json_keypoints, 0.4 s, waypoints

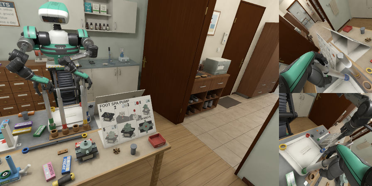R 567 -141 319, 0 0 -100, -25 97 0, 40, tips 15 19 125, 24 74 125, 6 74 126, -10 40 66, -22 39 59. L 569 102 319, 0 0 -100, -15 -99 0, 41, tips 15 -19 124, 24 -75 125, 6 -75 125, -10 -40 66, -22 -39 60. Base. Camera 1572 -29 772, -77 46 -44, 48 87 8
{"right": {"points": [567.7, -141.1, 439.0, 574.7, -170.5, 319.0, 559.8, -112.1, 319.0], "thumb": [15.2, 19.1, 124.6], "index": [24.1, 74.3, 125.4], "middle": [6.4, 74.5, 125.7], "ring": [-10.3, 40.2, 65.8], "little": [-21.8, 39.3, 59.1]}, "left": {"points": [569.3, 102.2, 438.9, 565.0, 71.5, 319.0, 573.8, 131.7, 318.7], "thumb": [15.4, -18.9, 124.3], "index": [24.0, -74.9, 125.3], "middle": [6.5, -74.6, 125.2], "ring": [-9.9, -40.3, 66.2], "little": [-21.5, -38.8, 59.6]}, "base": [0.0, 0.0, 0.000]}

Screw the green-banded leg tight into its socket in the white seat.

{"right": {"points": [569.2, -141.4, 437.3, 576.2, -171.1, 317.3, 561.4, -112.4, 317.2], "thumb": [15.3, 18.5, 124.6], "middle": [6.4, 75.1, 125.6], "ring": [-10.4, 40.3, 65.9], "little": [-21.6, 39.2, 59.1]}, "left": {"points": [569.4, 101.8, 438.8, 564.8, 71.2, 318.9, 573.9, 131.4, 318.6], "thumb": [15.5, -18.4, 124.3], "index": [23.8, -75.6, 125.1], "middle": [6.4, -75.1, 124.6], "ring": [-9.9, -40.4, 65.9], "little": [-21.3, -38.8, 59.6]}, "base": [0.1, -0.2, 0.000]}
